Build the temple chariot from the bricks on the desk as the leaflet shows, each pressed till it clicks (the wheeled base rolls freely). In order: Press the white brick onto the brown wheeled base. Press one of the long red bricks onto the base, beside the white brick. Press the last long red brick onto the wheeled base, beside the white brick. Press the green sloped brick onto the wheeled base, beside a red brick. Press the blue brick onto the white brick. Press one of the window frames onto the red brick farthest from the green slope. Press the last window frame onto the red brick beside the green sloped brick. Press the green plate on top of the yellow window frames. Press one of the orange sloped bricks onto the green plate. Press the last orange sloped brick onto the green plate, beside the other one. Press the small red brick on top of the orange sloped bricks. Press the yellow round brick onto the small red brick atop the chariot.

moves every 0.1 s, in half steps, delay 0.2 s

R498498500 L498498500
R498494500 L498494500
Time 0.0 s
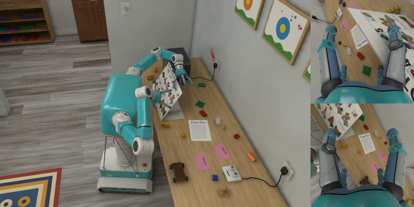C542 R513757547554566552557516420126t500427623i572500623m500572623r428500623e484765461 L555792626518564425402505481126t500573623i573500623m500427623r427500623e509782723

R498486500e504492503 L498486500e502500498
R496476501e506482503 L498474502e503496496
R496466501e504474503 L498464502e503486496
R496458499e503468505 L498458500500500498500e503478494
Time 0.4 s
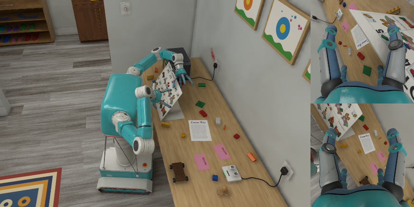C542 R513755547554566552557516420126t500427623i572500623m500572623r428500623e484764461 L555790626518564425402505481126t500573623i573500623m500427623r427500623e509782723

R498450500e505462507 L498450500e503474492
R498452502500500498500e503460505 L498450500e503470494
R498454502e500462502 L498454500e501468494
R498454500e498460502 L498456500e501466496
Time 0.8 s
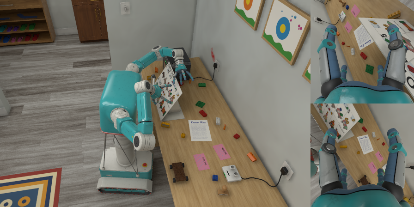C542 R512746547554566552557516420126t500427623i572500623m500572623r428500623e485757462 L555780626518564425402506481126t500573623i573500623m500427623r427500623e510777722

R498456500e498460502 L498456500e499466496
R498456500e498460502 L498454500e499464496
R498456500e498460502 L498456500e499464496
R500456500e498460502 L500456500e499464496
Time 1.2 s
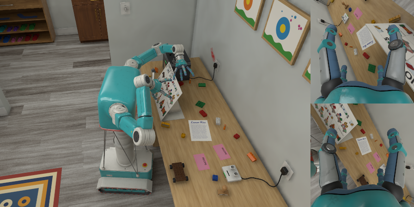C542 R512736547555566552557516420126t500427623i572500623m500572623r428500623e485748463 L555771626518564425402506481126t500573623i573500623m500427623r427500623e510769720

R500456500e500460502 L500454502e499464496
R498454500e500458502 L498454500e499464496
R498454500e498458502 L498456500e498462498
R498456500e498460502 L498456500e498464498
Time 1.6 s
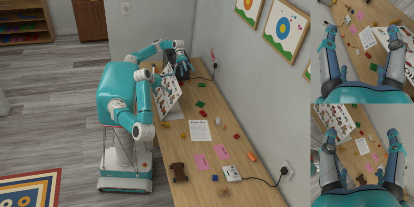C542 R512727547554566552557516420126t500427623i572500623m500572623r428500623e485739463 L555761626518564425402506481126t500573623i573500623m500427623r427500623e510761719

R498458502e500460502 L500458500e501466496
R500456500e500458502 L500456500e501464496
R500454500e500458502 L498454502e500462498
R498456500e500460502 L498456502e500464498
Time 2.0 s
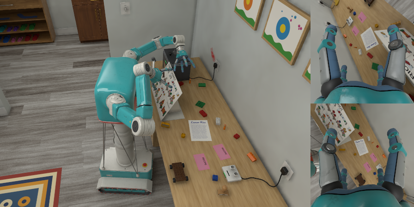C542 R512717547555566552557516420126t500427623i572500623m500572623r428500623e484730463 L555752626518564425402506481126t500573623i573500623m500427623r427500623e510753719

R498456500e500460502 L498456500e501466496
R498456500500500502500e500460502 L498456498e501464496
R498462500e500464502 L498462500e501468496
R498466502e500468500 L500466502e501474496
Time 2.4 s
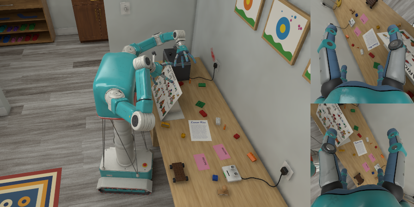C542 R513709547555566552557516420126t500427623i572500623m500572623r428500623e484720464 L555744626518564425402506481126t500573623i573500623m500427623r427500623e510745718

R500472502e500472498 L500472500e500476498
R500480500e501482496 L498480500e500484498
L498490500
hold
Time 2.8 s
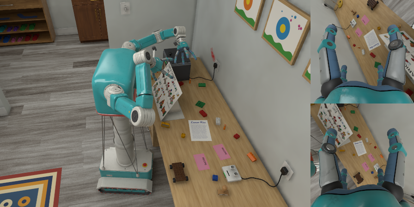C542 R513701547554566552557516420126t500427623i572500623m500572623r428500623e485713464 L555736626518564426402506481126t500573623i573500623m500427623r427500623e510738717

hold
hold
hold
hold
Li504500498r496500498
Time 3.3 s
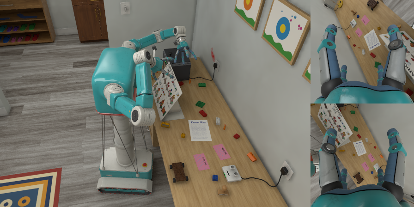C542 R513701547554566552557516420126t500427623i572500623m500572623r428500623e485712464 L555736626518564426402506481126t500573623i573500623m500427623r427500623e510738717

Li511500494r489500494
Li516500491r484500491
Li518500488r482500488
Li514500491r486500491
Li509500493r491500493
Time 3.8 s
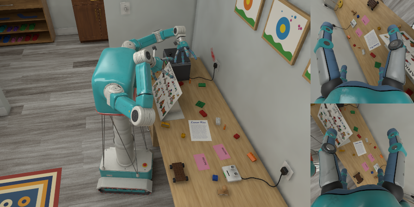C542 R513701547554566552557516420126t500427623i572500623m500572623r428500623e485712464 L555736626518564426402506481126t500573623i582500618m500427623r418500618e510738717

Li504500497r496500497
hold
hold
B498500495
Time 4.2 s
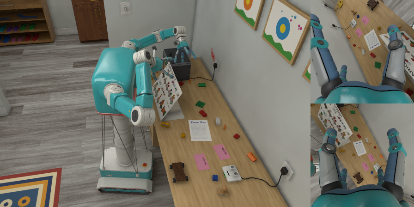C542 R513701547554566552557516420126t500427623i572500623m500572623r428500623e485712464 L555736626518564426402506481126t500573623i596500609m500427623r404500609e510738717

B495500485
B492500473
R492496499 L494496499500500500500 B489499462
L496496497 B486498453
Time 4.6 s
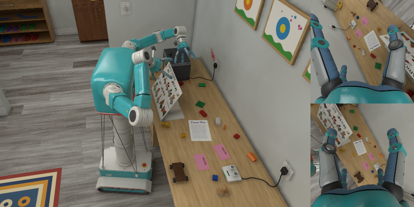C542 R512701546555566551556517419126t500427623i572500623m500572623r428500623e481712463 L555736624517564425402506483126t500573623i596500609m500427623r404500609e511738716

R498498500 B484497443
B482497432
L500498498 B479496422
B478494413
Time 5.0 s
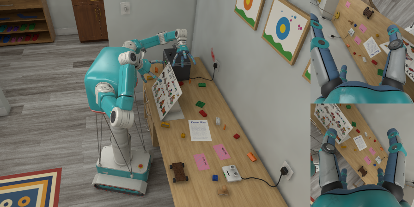C542 R497701538561566543545516412126t500427623i572500623m500572623r428500623e460712461 L551736610506564424400506496126t500573623i596500609m500427623r404500609e518738709

R498498500 B477493402
L500498498 B477492395
R498498498 B477491393
B479489396
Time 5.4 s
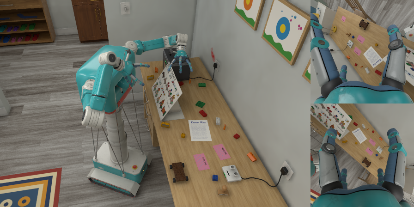C542 R475701531568566531527516405126t500427623i572500623m500572623r428500623e426712462 L542736592492564424401506515126t500573623i596500609m500427623r404500609e529738695

R500498500500502500500 B479487397
R502498499 B481485401
B483483408
B484482416
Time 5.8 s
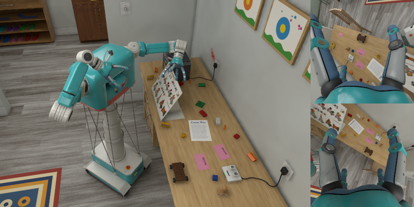C542 R453701528573566517507516402126t500427623i572500623m500572623r428500623e386712471 L531736574477564427406506534126t500573623i596500609m500427623r404500609e539738675

B486481422
B488479432
L500498500 B491477446
R503498501500498500500 B494476459
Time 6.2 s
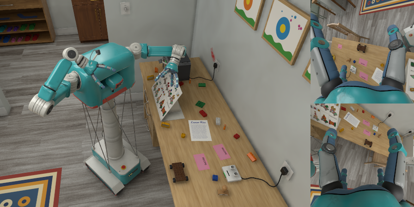C542 R435701527575566503490516402126t500427623i572500623m500572623r428500623e359712483 L519736559465564432414506550126t500573623i596500609m500427623r404500609e545738657

L501498502 B499475476
B507474492
R503498498 B521474508
L504500499 B534474521
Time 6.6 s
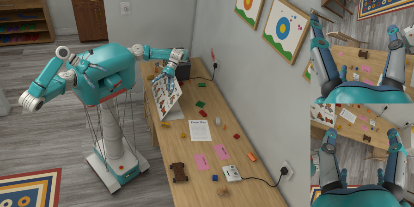C542 R423701526575566494478516404126t500427623i572500623m500572623r428500623e344712491 L511736547456564437421506561126t500573623i596500609m500427623r404500609e549738644

B544476523
B551477523
B554478524
B554479524
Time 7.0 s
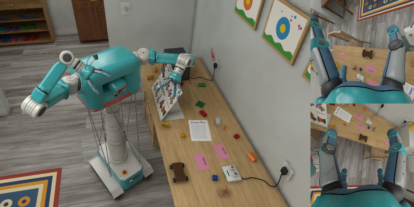C542 R434701512575566493477516404126t500427623i572500623m500572623r428500623e351712481 L522736532456564438421506562126t500573623i596500609m500427623r404500609e559738629

R501498502 B549479524
B540480525
B528480525
B514481525
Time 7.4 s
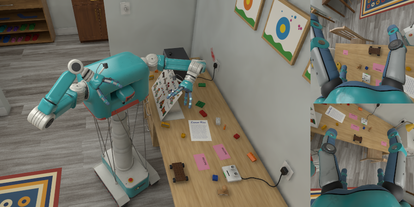C542 R448701493575566494477517404126t500427623i572500623m500572623r428500623e365712462 L536736514455564438421505562126t500573623i596500609m500427623r404500609e573738610

L496494508
hold
hold
L498498497
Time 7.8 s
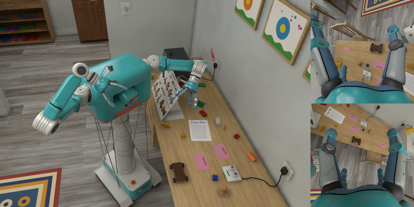C542 R455701490575566497481516403126t500427623i572500623m500572623r428500623e374712453 L541736514458564436419506558126t500573623i596500609m500427623r404500609e576738609

hold
hold
hold
hold
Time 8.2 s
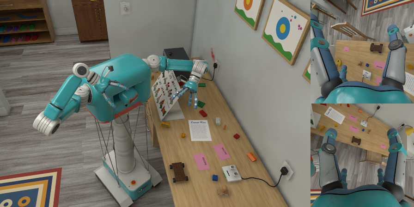C542 R455701489575566497481516403126t500427623i572500623m500572623r428500623e375712453 L541736514458564436419506558126t500573623i596500609m500427623r404500609e576738609

hold
L522524523512488506500t500498500m500502500 B500500500
L547552547527476512500t500495500m500505500
L561566559533470518500t500495500m500505500
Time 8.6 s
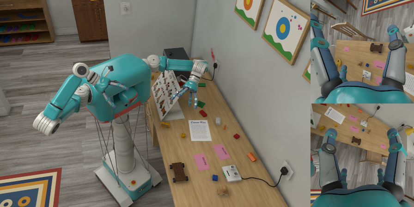C542 R455701489575566497481516403126t500427623i572500623m500572623r428500623e375712453 L542736514459565436418505557126t500573623i596500609m500427623r404500609e576738609

L562570564535468517500t500496500m500504500
L562572564535466517500t500496500m500504500
R497498500 L565572561535462514500m500504500
L568574562534462512500t500497500
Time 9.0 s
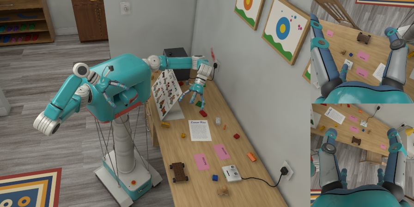C542 R455701490575566497482516403126t500427623i572500623m500572623r428500623e376712452 L556752528464575444408482535120t500567623i596500609m500433623r404500609e576739623

L568574564534460512500t500497501m500507501
L566572566533460511500t500484502i497500503m500525502r503500503
L566572563530460507500t500497501i499500500m500506501r501500500
L565574561528458507500t500504498i501500499m500493498r499500499
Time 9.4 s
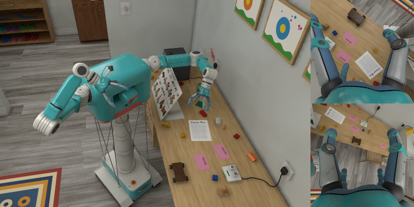C542 R455701490575566497482516403126t500427623i572500623m500572623r428500623e375712453 L571769542471585455406467499108t500562624i596500609m500440624r404500609e574739635

L565574561528456507500t500508498
L566572563528456504500i503500497m500491498r497500497
L566572565528454504500
L565572564527454502500
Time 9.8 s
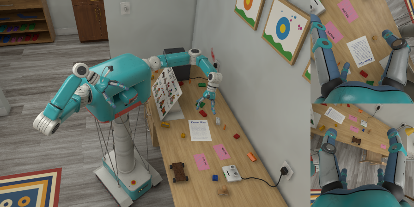C542 R455701490575566497481516403126t500427623i572500623m500572623r428500623e375712453 L586787556478592467414466462108t500562623i594500610m500440623r406500610e572739641

R501498502 L566574565524454499500i503500497r497500497
L568574564523452498500
L567574563525452496500
L565574561524454495500
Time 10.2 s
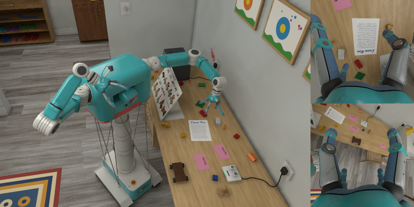C542 R455701490575566497481516403126t500427623i572500623m500572623r428500623e375712453 L601804571487597480435476428111t500562623i594500610m500438623r406500610e571741644

L565574561520454493500
L560576557517456492500
L553576551515460494500
L537568537512472493500
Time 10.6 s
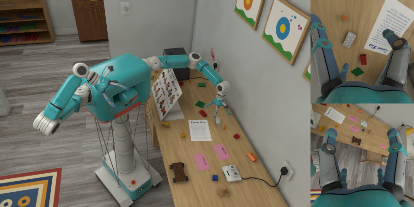C542 R455701490575566497481516403126t500427623i572500623m500572623r428500623e375712453 L614819583494599491461490409111t500562623i594500610m500438623r406500610e572747641

L523554520506484495500
L510530510
L501508504502498499500
hold
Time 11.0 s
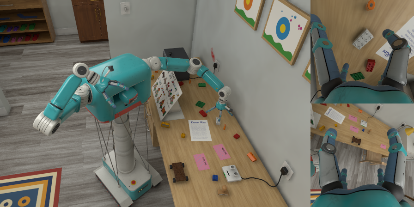C542 R455701490575566497481516403126t500427623i572500623m500572623r428500623e375712453 L623835592499600500482500402111t500562623i594500610m500438623r406500610e572755636

hold
hold
L500496500
L500494500
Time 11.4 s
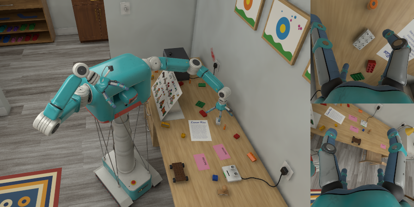C542 R455701490575566497481516403126t500427623i572500623m500572623r428500623e375712453 L623835592500600500483500402111t500562623i594500610m500438623r406500610e572756636

L500492500
hold
hold
hold
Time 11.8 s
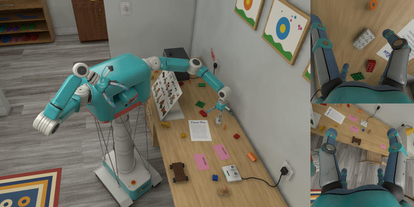C542 R455701490575566497481516403126t500427623i572500623m500572623r428500623e375712453 L624835592500600500482500402111t500562623i594500610m500438623r406500610e572756636

L499508496499500498500
L500522493499502498500
L500532493
L500538497
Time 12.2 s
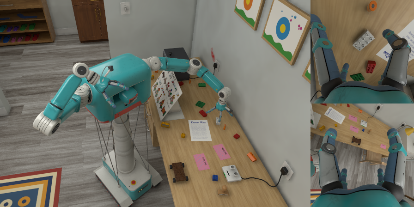C542 R455701490575566497481516403126t500427623i572500623m500572623r428500623e375712453 L624836591500600500482500402111t500562623i594500610m500438623r406500610e572756635

L499540498
L500538500
L500526500
L498516501
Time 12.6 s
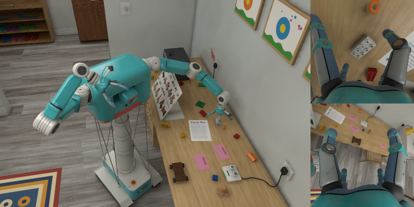C542 R455701490575566497481516403126t500427623i572500623m500572623r428500623e375712453 L624844590500600500482500402111t500562623i594500610m500438623r406500610e571761631

L498506501
hold
hold
Lt500495500i502500498m500505500r498500498
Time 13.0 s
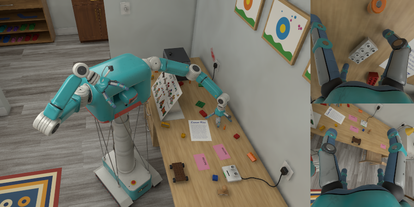C542 R455701490575566497481516403126t500427623i572500623m500572623r428500623e375712453 L624849591500600500482500402111t500562623i594500610m500438623r406500610e571764629

Lt500488500m500513500
hold
L500498500t500492500m500512500
Lt500496500m500512500
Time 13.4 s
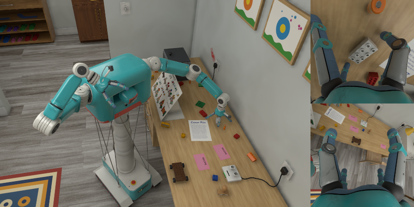C542 R455701490575566497481516403126t500427623i572500623m500572623r428500623e375712453 L624849590500600500482500402095t500554623i594500611m500445623r406500611e571764629

Lt500496500m500512500
Lt500495500m500512500
Lt500492500m500512500
Lt500492500m500505500
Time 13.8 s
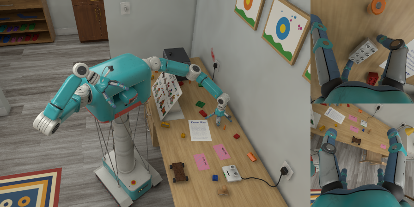C542 R455701490575566497481516403126t500427623i572500623m500572623r428500623e375712453 L624849590500600500481500402078t500549623i594500611m500458623r406500611e571764629

Lt500489500m500505500
Lt500494500m500501500
Lt500487497i501500499m500522493r499500499
Lt500475490i499500501m500541478r501500501
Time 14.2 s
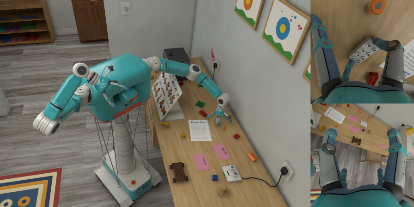C542 R455701490575566497481516403126t500427623i572500623m500572623r428500623e375712453 L624849590500600500482500402060t500539624i594500611m500465623r406500611e571764629

Lt500465483i496500503m500549465r504500503
Li495500504m500547467r505500504
Lt500463482i495500504m500547467r505500504
Li495500504r505500504
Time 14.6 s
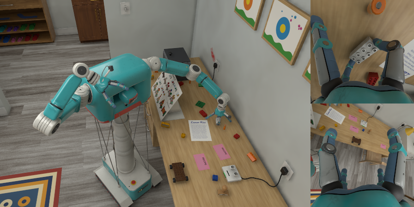C542 R455701490575566497481516403126t500427623i572500623m500572623r428500623e375712453 L624849590500600500482500402056t500538623i591500613m500468622r409500613e571764629

hold
hold
hold
hold
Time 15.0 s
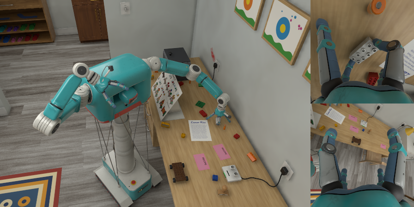C542 R455701490575566497481516403126t500427623i572500623m500572623r428500623e375712453 L624849590500600500482500402056t500538623i586500617m500468622r414500617e571764629

L498498501
hold
hold
hold
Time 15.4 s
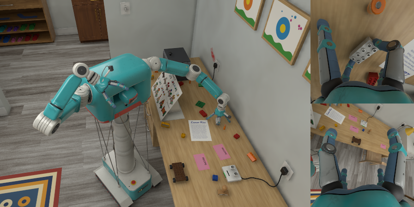C542 R455701490575566497481516403126t500427623i572500623m500572623r428500623e375712453 L624849590500600500481500402056t500538623i585500617m500468622r415500617e571764629

L490460490497504500500
L475424474495510496500
L453426447490520493500
L434448425486526491500
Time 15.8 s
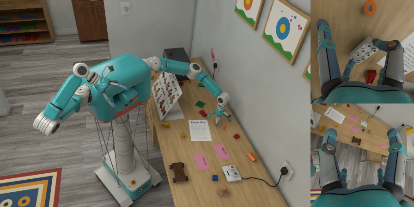C542 R455701490575566497481516403126t500427623i572500623m500572623r428500623e375712453 L622843588501600498479499402056t500538623i585500617m500468622r415500617e571762631

L428466414483530488500
L425474409485532486500
L422476409485532486500
L422474409485532484500
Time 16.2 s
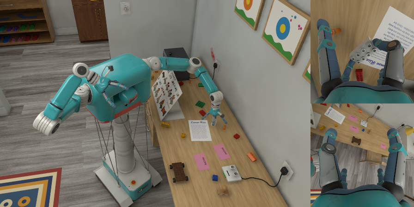C542 R455701490575566497481516403126t500427623i572500623m500572623r428500623e375712453 L611834574507599489462492408056t500538623i585500617m500468622r415500617e571755638

L425476409485532484500
L425476409487530482500
L426476411488530481500e505514456
L426476411487530480500
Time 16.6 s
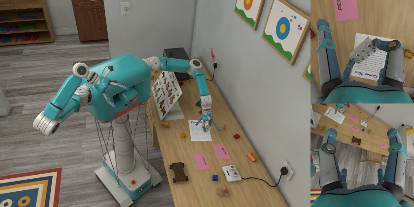C542 R455701490575566497481516403126t500427623i572500623m500572623r428500623e375712453 L592828550515595474437489423056t500538623i585500617m500468622r415500617e572756634

L425476409487530480500
L425478409489528478500
L427478412490526477500
L432478419492526479500
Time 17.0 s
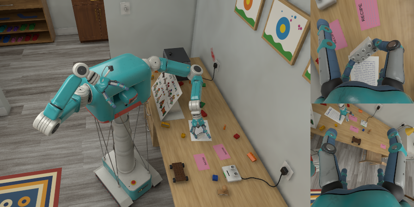C542 R455701490575566497481516403126t500427623i572500623m500572623r428500623e375712453 L578824532522590463422493438056t500538623i585500617m500468622r415500617e572761623

L444480432491522482500
L459486451494514485500
L476492475497508492500
L492496493
